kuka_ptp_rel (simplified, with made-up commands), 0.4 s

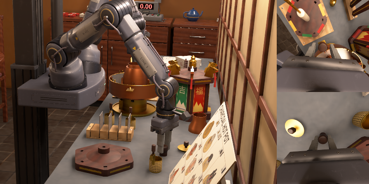R joints 23 50 -8 82 -17 40 14, 494 -426 29, 0 0 -100, -51 -86 0, 31. L joints -23 18 -7 133 -46 41 113, 328 185 173, 10 17 -98, 86 -51 0, 48. Torso joints 530. Base. Camera 560 -1842 651, -11 95 -28, 99 13 4

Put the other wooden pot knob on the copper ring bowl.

R: PTP_REL {A1 -0.49, A2 -1.63, A3 0.02, A4 0.43, A5 0.13, A6 1.34, A7 -0.05}
R: GRIP(23.3)
L: PTP_REL {A1 -0.24, A2 0.22, A3 -0.44, A4 -0.60, A5 1.25, A6 0.61, A7 2.67}
